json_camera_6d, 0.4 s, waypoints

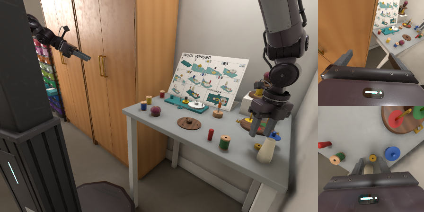R 351 93 533, -6 89 44, 99 0 13, 45. L -404 -268 862, 82 40 42, 30 32 -90, 110. Base. Camera 347, 5 -91 -40
{"right": {"position": [0.351, 0.093, 0.533], "rotation": [-0.122, -0.446, 0.887, 0.991, -0.003, 0.134], "gripper": 0.045}, "left": {"position": [-0.404, -0.268, 0.862], "rotation": [0.492, -0.858, -0.147, 0.298, 0.325, -0.898], "gripper": 0.110}, "base": [0.000, 0.000, 0.000]}

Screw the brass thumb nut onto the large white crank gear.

{"right": {"position": [0.358, 0.103, 0.529], "rotation": [-0.100, -0.410, 0.907, 0.994, 0.006, 0.112], "gripper": 0.045}, "left": {"position": [-0.404, -0.268, 0.862], "rotation": [0.491, -0.859, -0.147, 0.298, 0.325, -0.898], "gripper": 0.110}, "base": [0.000, 0.000, 0.000]}
